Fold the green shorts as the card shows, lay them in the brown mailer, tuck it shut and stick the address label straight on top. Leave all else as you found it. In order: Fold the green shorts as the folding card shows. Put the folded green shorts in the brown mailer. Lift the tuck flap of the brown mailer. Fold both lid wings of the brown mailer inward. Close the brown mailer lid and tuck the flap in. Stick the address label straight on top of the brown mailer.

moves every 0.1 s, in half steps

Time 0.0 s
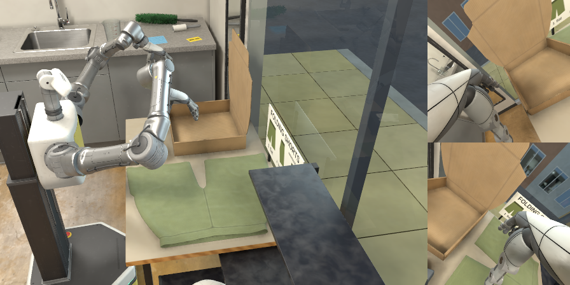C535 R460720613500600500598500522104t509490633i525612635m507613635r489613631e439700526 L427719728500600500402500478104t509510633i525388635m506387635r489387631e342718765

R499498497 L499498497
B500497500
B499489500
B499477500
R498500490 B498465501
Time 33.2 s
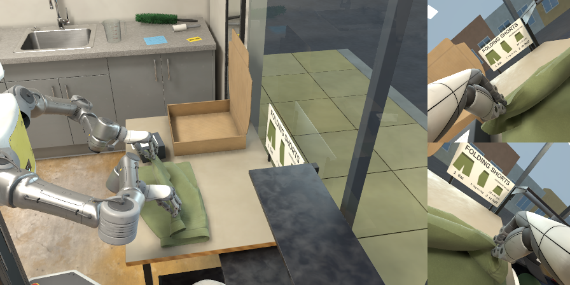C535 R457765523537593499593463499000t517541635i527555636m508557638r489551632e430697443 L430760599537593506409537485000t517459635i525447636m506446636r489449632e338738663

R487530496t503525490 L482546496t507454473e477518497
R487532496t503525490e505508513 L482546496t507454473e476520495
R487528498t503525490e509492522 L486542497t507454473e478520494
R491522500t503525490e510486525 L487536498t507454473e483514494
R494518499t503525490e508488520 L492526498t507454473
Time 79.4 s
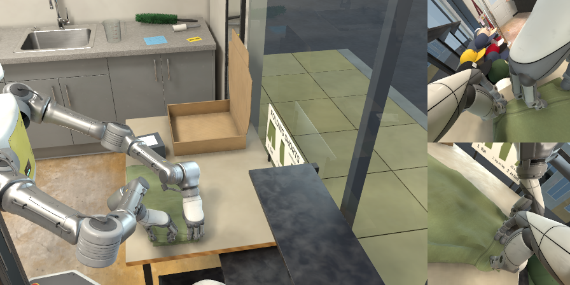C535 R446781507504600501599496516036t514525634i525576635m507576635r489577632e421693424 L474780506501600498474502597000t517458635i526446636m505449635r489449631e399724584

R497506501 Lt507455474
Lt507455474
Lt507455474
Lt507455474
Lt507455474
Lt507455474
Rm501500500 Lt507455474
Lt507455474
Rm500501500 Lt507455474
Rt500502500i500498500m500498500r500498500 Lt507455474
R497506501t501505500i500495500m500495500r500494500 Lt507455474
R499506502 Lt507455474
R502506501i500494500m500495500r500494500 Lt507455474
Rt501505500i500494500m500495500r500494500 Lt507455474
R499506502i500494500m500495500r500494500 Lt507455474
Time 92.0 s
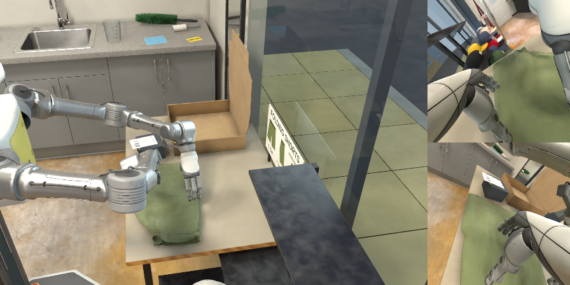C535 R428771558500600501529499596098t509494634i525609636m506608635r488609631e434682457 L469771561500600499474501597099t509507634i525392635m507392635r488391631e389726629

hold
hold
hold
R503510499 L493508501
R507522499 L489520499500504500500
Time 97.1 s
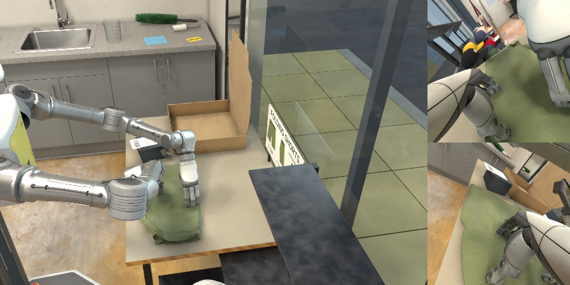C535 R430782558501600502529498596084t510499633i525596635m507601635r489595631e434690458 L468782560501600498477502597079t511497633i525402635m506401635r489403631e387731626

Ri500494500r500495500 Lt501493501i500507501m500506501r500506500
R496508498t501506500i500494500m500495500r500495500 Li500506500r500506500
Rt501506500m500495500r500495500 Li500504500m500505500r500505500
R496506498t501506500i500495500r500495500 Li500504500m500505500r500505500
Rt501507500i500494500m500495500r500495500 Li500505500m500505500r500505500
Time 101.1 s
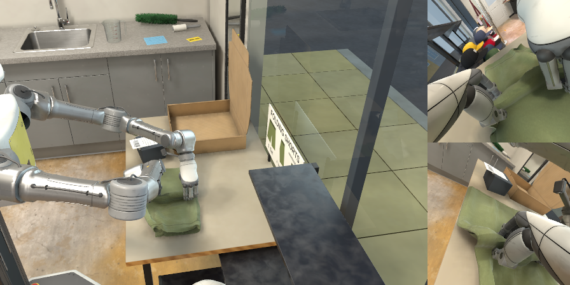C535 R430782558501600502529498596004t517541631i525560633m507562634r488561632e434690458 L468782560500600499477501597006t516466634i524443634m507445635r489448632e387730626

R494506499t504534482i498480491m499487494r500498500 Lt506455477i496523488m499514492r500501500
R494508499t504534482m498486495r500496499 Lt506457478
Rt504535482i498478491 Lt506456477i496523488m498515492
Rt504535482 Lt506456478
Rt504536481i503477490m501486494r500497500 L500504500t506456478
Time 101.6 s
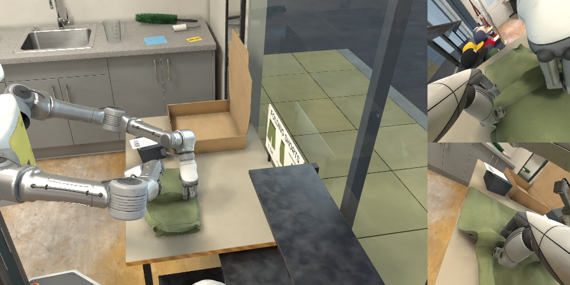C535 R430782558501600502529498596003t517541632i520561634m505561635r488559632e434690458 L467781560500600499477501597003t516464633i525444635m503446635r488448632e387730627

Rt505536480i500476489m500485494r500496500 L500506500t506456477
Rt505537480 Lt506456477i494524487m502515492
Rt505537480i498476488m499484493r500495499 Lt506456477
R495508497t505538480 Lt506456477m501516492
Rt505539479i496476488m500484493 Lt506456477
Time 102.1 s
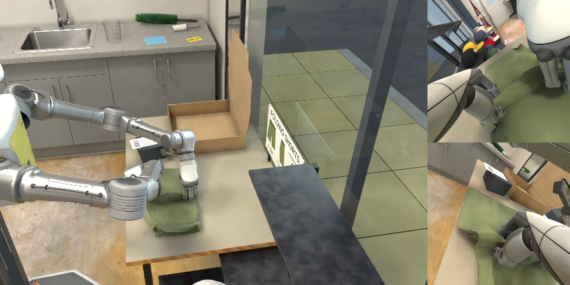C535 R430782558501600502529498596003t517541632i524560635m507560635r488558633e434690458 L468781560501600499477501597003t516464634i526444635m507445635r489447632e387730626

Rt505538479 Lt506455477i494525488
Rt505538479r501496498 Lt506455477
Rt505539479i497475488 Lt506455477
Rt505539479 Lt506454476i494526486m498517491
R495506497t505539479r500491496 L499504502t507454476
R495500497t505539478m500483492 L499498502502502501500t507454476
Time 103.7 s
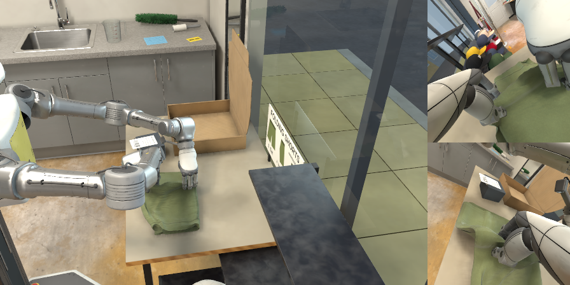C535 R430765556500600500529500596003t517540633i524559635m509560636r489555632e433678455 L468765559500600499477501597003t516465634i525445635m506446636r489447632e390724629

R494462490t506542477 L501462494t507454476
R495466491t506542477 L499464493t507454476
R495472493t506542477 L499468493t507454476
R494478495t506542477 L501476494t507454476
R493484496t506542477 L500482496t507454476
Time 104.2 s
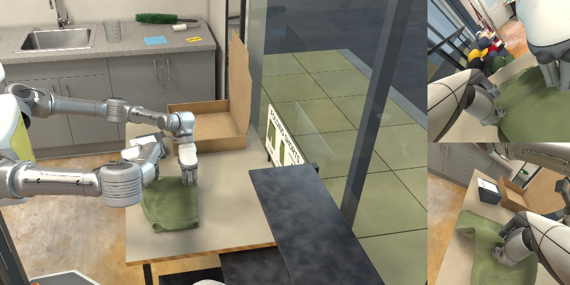C535 R430758554500600500529500596002t517540633i524560636m503558636r489554631e432672452 L468758556500600499477501597003t516465634i525444635m506446636r489447632e391720628

R495490497t506542477 Lt507453476
Rt506542477 Lt507453476
Rt506542477 Lt507453476
Rt506542477 Lt507453475
Rt506542477 Lt507453475
R496496500t506542477 L499494502t507453475
R495490497t506542477 L500488500t507453475
R495480496t506542477 L501478498t507453475
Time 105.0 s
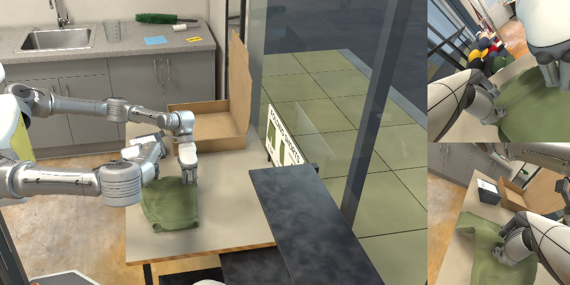C535 R430757554500600500529500596002t517540633i524560636m503558636r489554631e432671451 L468757556500600499477501597003t516464634i525444636m506445636r489447632e392720628

R496468494t506542477 L500466496t507453475
R495460493t506542477e495476488 L499458493t507453475
R493458492t506542477e494474486 L497456492t507453475
R495456491t506542477e492472485 L498456490501502498500t507453475
R495458491t506542477 L499456493t507453475
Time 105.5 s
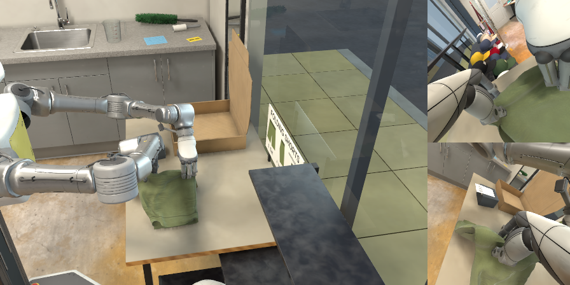C535 R431748552500600500529500596002t517540633i524560636m503558636r489554631e430665448 L468748554500600499478501597003t516464634i525444636m506445636r489447632e394715628

R497458492502502501500t506542477i496473486 L500456491t507453475
R497458492t506542477 L500456491t507453475
R495458491t506542476 L498456490t507453475
R495456491t506542477 L497454492t507453475
R497456492t506542477 L499454493t507453475
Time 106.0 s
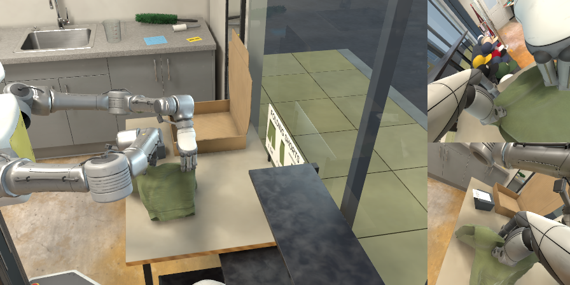C535 R431737549500600501529499596002t517540633i524560636m503558636r489553631e427659443 L468737552500600500478501598003t516464634i525444636m506445636r489447632e396709626

R497462492t506542477 L498460495t507453475
R496468494501500498500t506542477 L498466495t507453475
R497476496t506542477 L497474496t507453475
R498482499t506542477 L499480497t507453475
R498490499t506542477 Lt507453475
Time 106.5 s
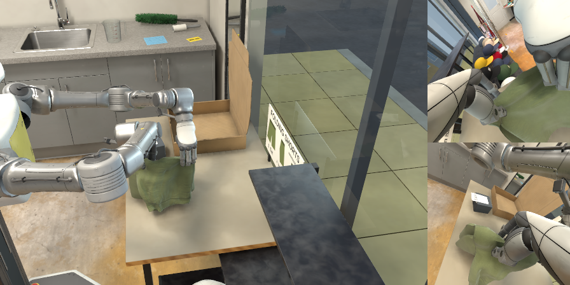C535 R431730548501600502529498596002t517540633i524560636m503558636r489553631e425656440 L468730550500600500478500598003t516464634i525444636m506445636r489447632e398705625

Rt506542477 Lt507453475
R496498500t506542477 Lt507453475
Rt506542477 L497496501t507453475
Rt506542477 Lt507453475
Rt506542477 Lt507453475
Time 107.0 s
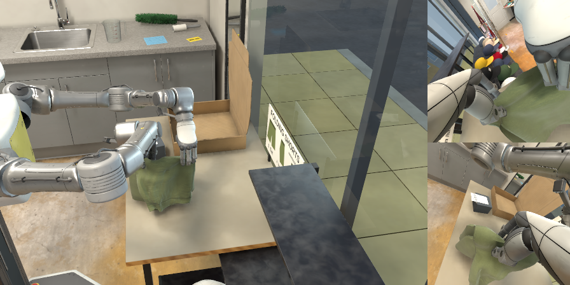C535 R431730548500600502529498596002t517540633i524560636m503558636r489553631e425656440 L468729550500600500478501598003t516464634i525444636m506445636r489447632e398705625

Rt506542477 Lt507453475
Rt506542477 Lt507453475
Rt506542477 Lt507453475
Rt506542477 Lt507453475
Rt506542477 Lt507453475
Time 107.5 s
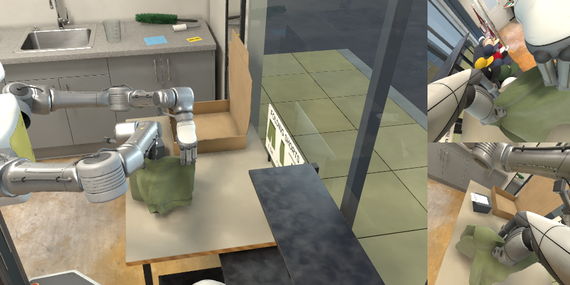C535 R431730548500600502529498596002t517540633i524560636m503558636r489553631e425656440 L468729550500600500478501598003t516464634i525444636m506445636r489447632e398705625

Rt506542477 Lt507453475
Rt506542477 Lt507453475
Rt506542477 Lt507453475
Rt506542477 Lt507453475
Rt506542477 Lt507453475
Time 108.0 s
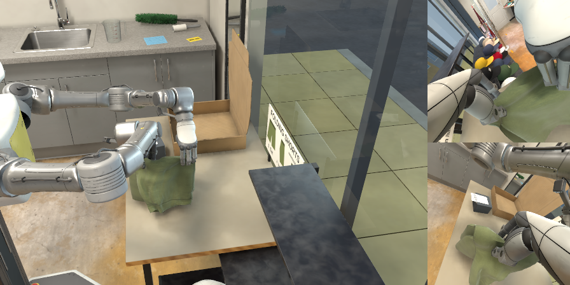C535 R431730548500600502529498596002t517540633i524560636m503558636r489553631e425656440 L468729550500600500478501598003t516464634i525444636m506445636r489447632e398705625

Rt506542477 Lt507453475
Rt506542477 Lt507453475
Rt506542477 Lt507453475
Rt506542477 Lt507453475
Rt506542477 Lt507453475
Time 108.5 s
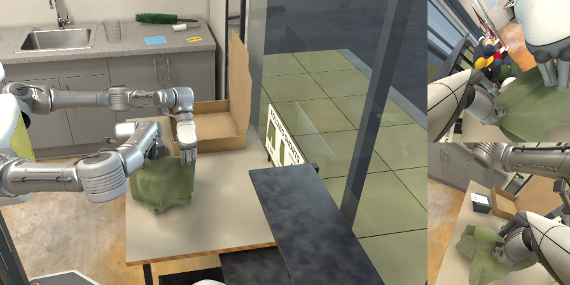C535 R431730548500600502529498596002t517540633i524560636m503558636r489553631e425656440 L468729550500600500478501598003t516464634i525444636m506445636r489447632e398705625

Rt506542477 Lt507453475
Rt506542477 Lt507453475
Rt506542477 Lt507453475
Rt506542477 Lt507453475
Rt506542477 Lt507453475
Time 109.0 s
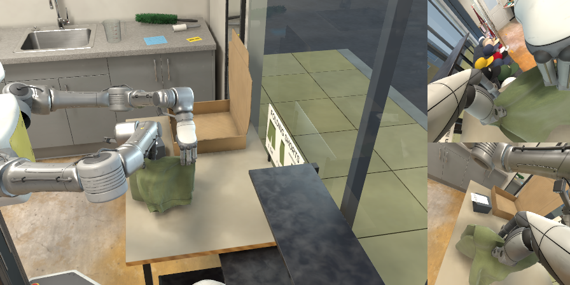C535 R431730548500600502529498596002t517540633i524560636m503558636r489553631e425656440 L468729550500600500478501598003t516464634i525444636m506445636r489447632e398705625

Rt506542477 Lt507453475
Rt506542477 Lt507453475
Rt506542477 Lt507453475
Rt506542477 Lt507453475
Rt506542477 Lt507453475
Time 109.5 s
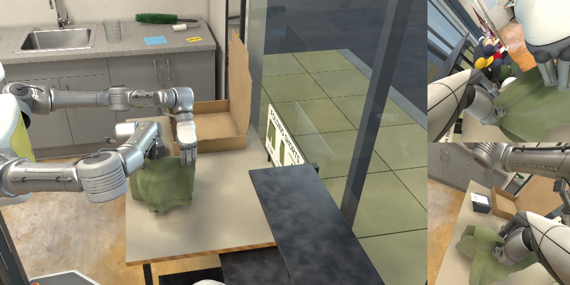C535 R431730548500600502529498596002t517540633i524560636m503558636r489553631e425656440 L468729550500600500478501598003t516464634i525444636m506445636r489447632e398705625

Rt506542477 Lt507453475
Rt506542477 Lt507453475
Rt506542477 Lt507453475
Rt506542477 Lt507453475
Rt506542477 Lt507453475
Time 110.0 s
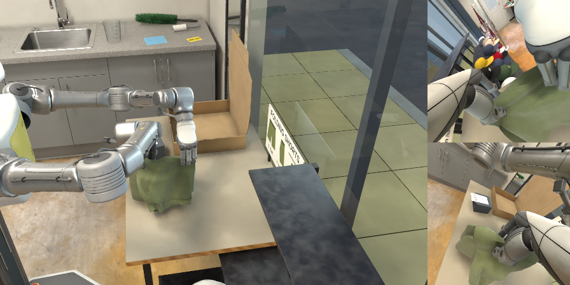C535 R431730548500600502529498596002t517540633i524560636m503558636r489553631e425656440 L468729550500600500478501598003t516464634i525444636m506445636r489447632e398705625

Rt506542477 Lt507453475
Rt506542477 Lt507453475
Rt506542477 Lt507453475
Rt506542477 Lt507453475
Rt506542477 Lt507453475
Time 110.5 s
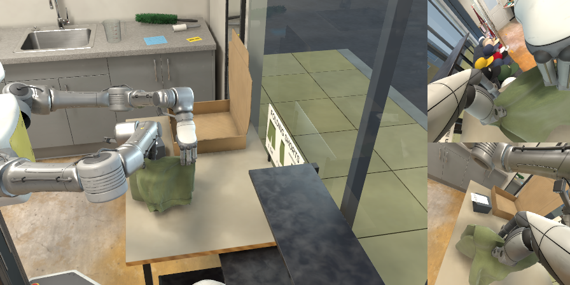C535 R431730548500600502529498596002t517540633i524560636m503558636r489553631e425656440 L468729550500600500478501598003t516464634i525444636m506445636r489447632e398705625

Rt506542477 Lt507453475
Rt506542477 Lt507453475
R496498498494500499500t506542477 L496496498496500500500t507453475
R496498494489500499500t506542477 L497496496489500499500t507453475
R497496492482502500500t506542477e503480521 L498498495483500498500t507453475
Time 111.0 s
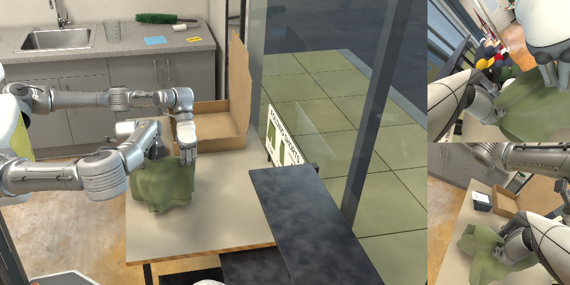C535 R431730547501600498529502596002t517540633i524560636m503558636r489553631e425655441 L468729549501600496478504597003t516464634i525444636m506445636r489447632e397706626

R497496492479502498500t506542477 L498498490479500498500t507453475
R497494492477500497500t506542476 L499498488476500499500t507453475i493527486
R496496489476500499500t506542476 L498498490476500499500t507453475
R497496487476500499500t506542476 L496498489476500499500t507453475
R497496487477500497500t506542476 L497498487477500497500t507453475e491526500
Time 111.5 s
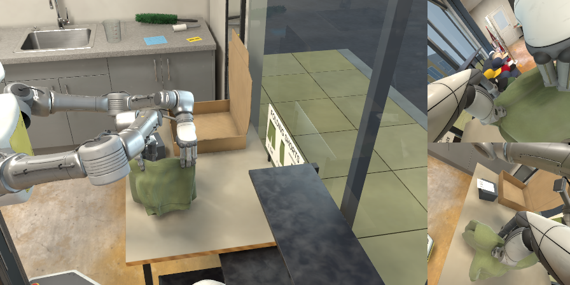C535 R431729544501598480529519594002t517540633i524560636m503558636r489553631e426649448 L468729546502597478478522595003t516464634i525444636m506445636r489447632e394714627

R497498487477500497500t506542476 L497498487479500498500t507453475
R496496489476500499500t506542476 L497498487478500500500t507453475
R496496489476500499500t506542476 L499498488476500499500t507453475
R497498487477500497500t506542476 L499498488476500499500t507453475
R499498488479502498500t506542476 L498498490479500498500t507453475
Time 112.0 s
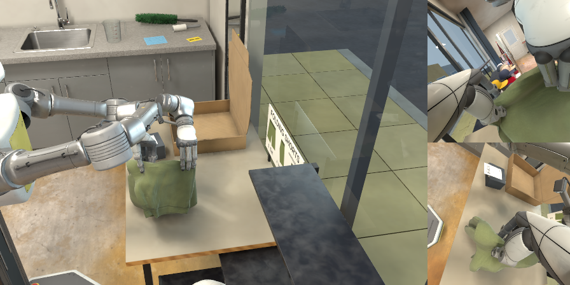C535 R432729539503591458529540587002t517540633i524559636m503557636r489553631e426645457 L468729542503590456478544587003t516464634i526444636m506445637r489447632e392722626

R497498492481502497500t506542476 L498498490483500498500t507453475
R496496494486500497500t506543476 L497498492487500498500t507453475
R496498494489500499500t506543476 L496498494491500500500t507453475
Rt506543476 Lt507453475
Rt506543476 L498498499498500499500t507453475
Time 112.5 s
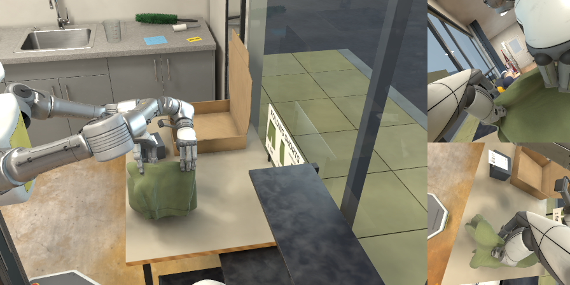C535 R432729537503585448530549582002t517540634i524559636m503557636r489553631e426643462 L468728539503585447478553582003t516464634i526444636m506445637r489447632e390726625

Rt506543476 Lt507453475
Rt506543476 Lt507453475
Rt506543476 Lt507453475
Rt506543476 Lt507453475
Rt506543476 Lt507453475
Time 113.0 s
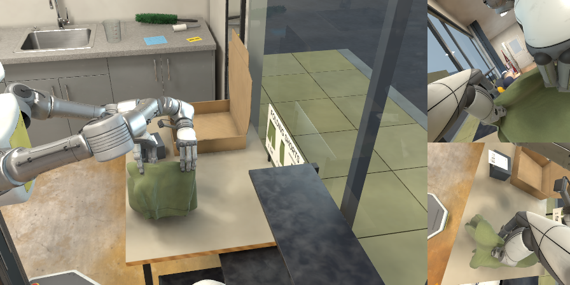C535 R432729537503585448530549582002t517540634i524559636m503557636r489553631e426643462 L469729539504584446478553582003t516464634i526444636m506445637r489447632e390726625

Rt506543476 Lt507453475
Rt506543476 Lt507453475
Rt506543476 Lt507453475
Rt506543476 Lt507453475
Rt506543476 Lt507453475
Rt506543476 Lt507453475
Rt506543476 Lt507453475
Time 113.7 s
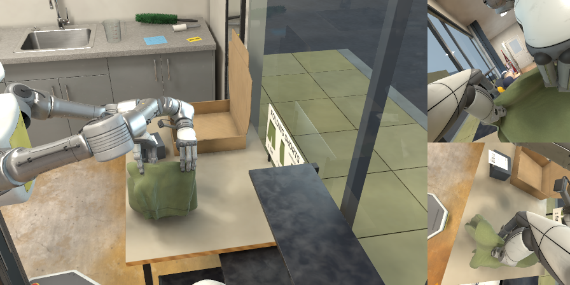C535 R432729537503585448530549582002t517540634i524559636m503557636r489553631e426643462 L469729539504584446478553582003t516464634i526444636m506445637r489447632e390726625

Rt506543476 Lt507453475
Rt506543476 Lt507453475
Rt506543476 Lt507453475
Rt506543476 Lt507453475
Rt506543476 Lt507453475
Rt506543476 Lt507453475
Rt506543476 Lt507453475
Rt506543476 Lt507453475
R496498503t506543476 L496498503t507453475
R497500512t506543476 L497500510t507453475
R496504522501500498500t506543476e503500526 L497504521t507453475
R495508533t506543476 L497510534t507453475
R494512544t506543476 L494514544t507453475
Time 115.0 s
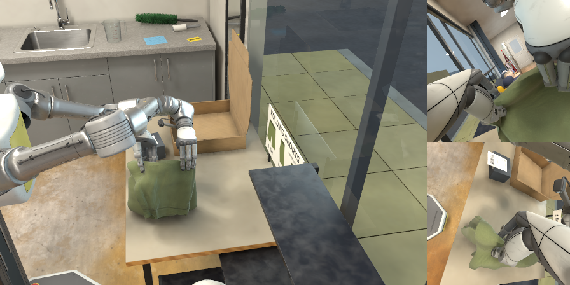C535 R432730542503585448530549582002t517540634i524559636m503557636r489553631e427643466 L468730545504584446478553582003t516464634i526444636m506445637r489447632e388727627

R495514547t506543476 L495516547t507453475
R495516547501498498500t506543476 L495516547t507453475
R496518545t506543476 L497518543500502500500t507453475
R494520544t506543476 L495520542t507453475
R495522542t506543476 L495522542t507453475
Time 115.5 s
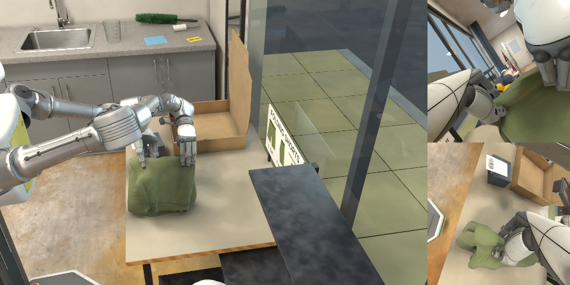C535 R431736554504585448530549582002t517540634i524559636m503557636r489553631e429647479 L467736557504584446479553582003t516464634i526444636m506445637r489447632e384729632

R495522542t506543476 L495522542t507453475
R493524541t506543476 L496522540t507453475
R494524539t506543476 L497524538t507453475
R495524538503500499500t506543476 L497526538502500501500t507453475
R496526536t506543476e500522540 L495526538t507453475
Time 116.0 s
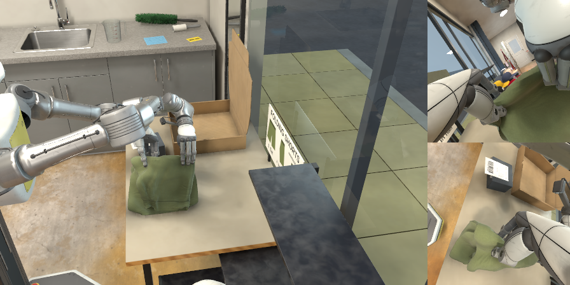C535 R430743566504586449530548583002t517540634i524559636m503557636r489553631e429653490 L467743568503584447478553582003t516464634i526444636m506445637r489447632e380732636

R496528536t506543476 L496526536503500499500t507453475
R495528538503500499500t506543476 L496528536t507453475
R496530536t506543476 L496528536t507453475
R497528534503500499500t506543476 L496528536502500501500t507453475
R497530534504500500500t506543476 L497528534504500500500t507453475
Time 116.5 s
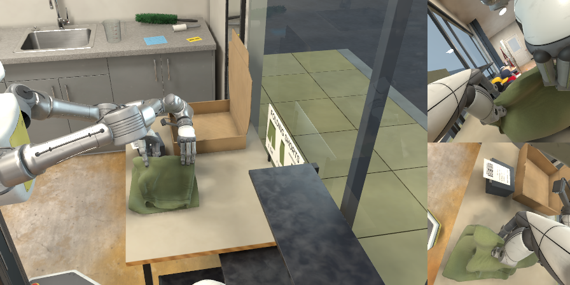C535 R429751576504586450530547583002t517540634i524559636m503557636r489553631e429659501 L466751578503585448478552583003t516464634i526444636m506445637r489447632e377733639

R495530533t506543476 L497528534t507453475
R495530533504500500500t506543476 L497530534504500500500t507453475e501494507
R495530533505500498500t506543476 L497530534504500500500t507453475
R496532531505500498500t506543476 L497532534506500501500t507453475
R497534530504500500500t506543476 L497532530t507453475
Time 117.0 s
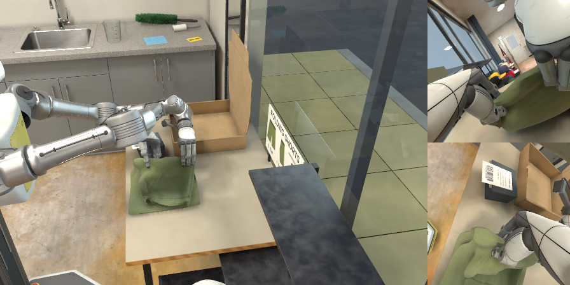C535 R429760585504588453530544585002t517540634i524559636m503557636r489553631e427667509 L465760588503587451478548585003t516464634i526444636m506445637r489447633e375733641

R496536527504500500500t506543476 L496534527504500500500t507453475
R497536525507500499500t506543476 L497536523505500498500t507453475
R496538522507500499500t506543476 L497538523507500499500t507453475
R497538519507500499500t506543476 L497538521506502501500t507453475
R497538514t506543476 L497534516506500501500t507453475
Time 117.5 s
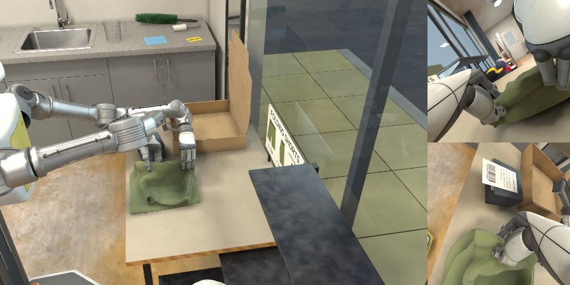C535 R428769592504590456529541586002t517540634i524559636m503557636r489553631e426675514 L465770594503589454478545586003t516464634i526444636m506445637r488447633e375735641

R497532512504500500500t506543476 L498530513504500500500t507453475
R496524507504500500500t506543476 L497522510504500500500t507453475
R497516505t506543476 L497514505t507453475
Rt506543476 L497506501503500499500t507453475
Rt506543476 Lt507453475
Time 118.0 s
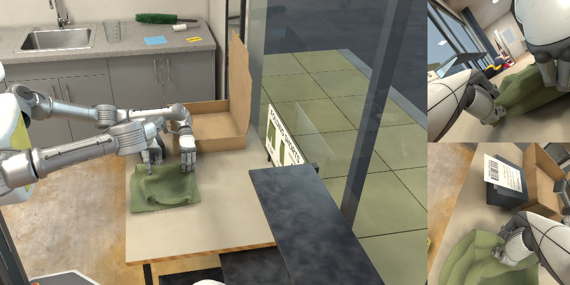C535 R428775595504591459529539587002t517540634i524559636m503557636r489553631e425680516 L465776597503590457478543588003t516464634i526444636m506445637r488447633e375735640

Rt506543476 Lt507453475
Rt506543476 Lt507453475
R497496496t506543476 L499494497t507453475
R499486493t506543476 L500484491t507453475
R501472485t506543476 L501472485t507453475
R503456477t506543476 L503456477t507453475
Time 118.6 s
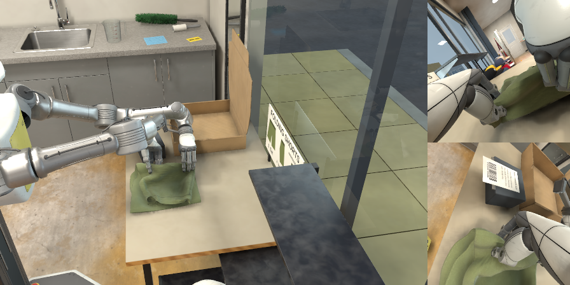C535 R429772593504591459529538588002t517540634i524559636m503557636r489553631e426678514 L465772595503590457478543588003t516464634i526444636m506445637r488447633e375735640

R502448472t506543476 L503446470t507453475
R504446469502502501500t506543476e509458469 L503442466t507453475
R503446466t506543476e508460470 L504446464t507453475
R504448464500504500500t506543476e509468464 L505448462502498501500t507453475
R505448462500504500500t506543476e508470461 L505448458t507453475e520476496
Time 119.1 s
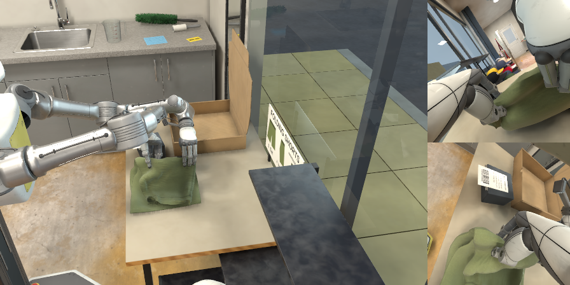C535 R430758585503592460531537587002t517540634i524559636m503557636r489552630e429667506 L467758586503591458477542588003t516464634i526444636m506445637r488447633e377732640

R506450461500504500500t506543476 L506448456501498503500t507453475e521476493
R505450458500504500500t506543476 L506448456501498503500t507453475
R506452456500504500500t506543476 L507450454501498503500t507453475
R506452456500506500500t506543476 L506452452502498501500t507453475
R506454456t506543476 L506456452502498501500t507453475
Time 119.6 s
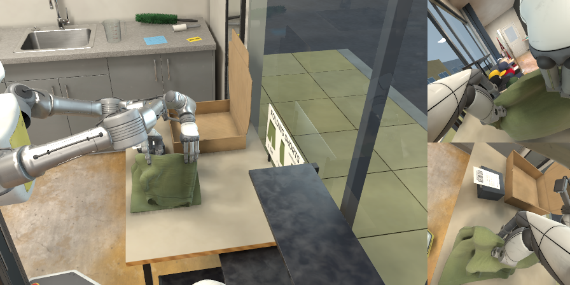C535 R432746574502592461534537587002t517540634i524559636m503557636r489552630e430657494 L469746575501591459475540588003t516464634i526444636m506445637r488447633e381727639

R507458454502504501500t506543476 L506458452502498501500t507453475
R509462451502504501500t506543476 L509462451501498503500t507453475
R507464450500506500500t506543476 L509464446501498503500t507453475
R507466450t506543476 L509466446504498502500t507453475
R507468450500504500500t506543476 L507466445504498502500t507453475
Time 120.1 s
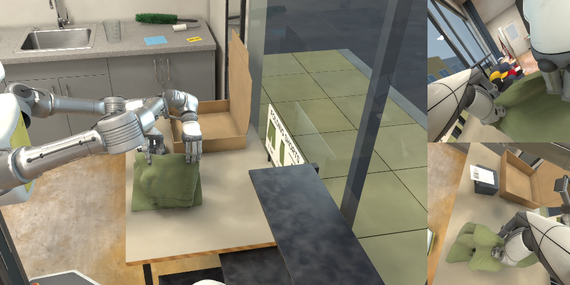C535 R435737562500592461537536586002t517540634i524559636m503557636r489553631e430651480 L472737562500592461472537588003t516464634i526444636m506445637r488447633e388722633

R509468446500504500500t506543476 L508468444502498501500t507453475
R509470444500506500500t506543476e493482445 L509470444502496501500t507453475
R508472444t506543476e492484445 L509472442t507453475
R507474445500504500500t506543476e492490445 L508474444501498503500t507453475
R507478450501504498500t506543476e492494449 L507476445501498503500t507453475
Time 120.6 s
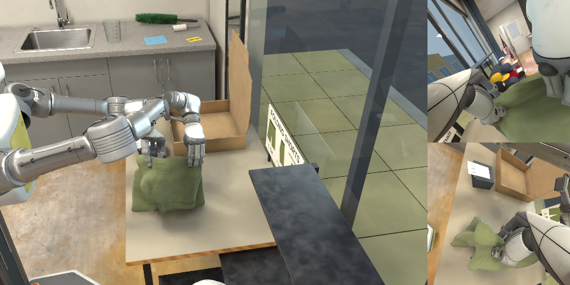C535 R438730547499593463540534585002t517540634i524559636m503557636r489553631e428646464 L475730547499593462470536588003t516464634i526444636m506445637r488447633e394718625

R506482456500504500500t506543476e493496456 L507480454t507453475
R503486466500504500500t506543476e494498468 L504486464t507453475
R503490477t506543476 L502492479500498500500t507453475
Rt506543476 L498494490t507453475
Rt506543476 Lt507453475
